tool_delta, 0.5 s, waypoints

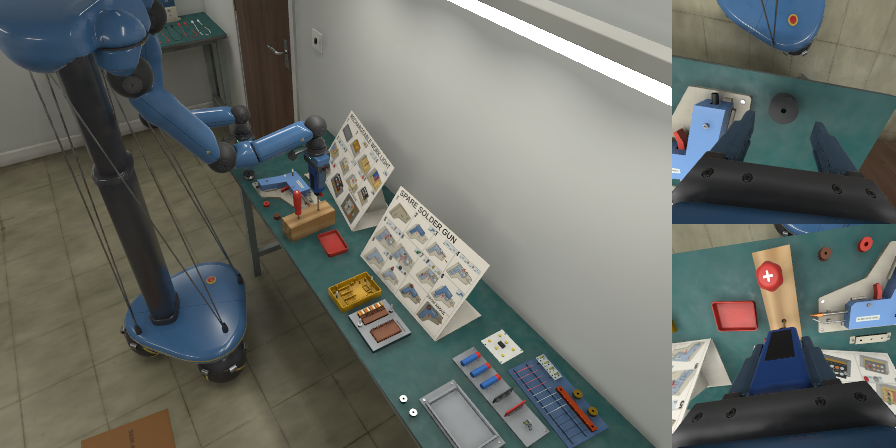R -57 1079 1392, 1 100 0, -55 1 83, 46. L -362 1207 1684, 0 100 0, -49 0 87, 74. Base. Camera 1289, 1 68 73, 100 -1 0

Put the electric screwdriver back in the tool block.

R500500541500500500490 L500500500500500500499 B500500500
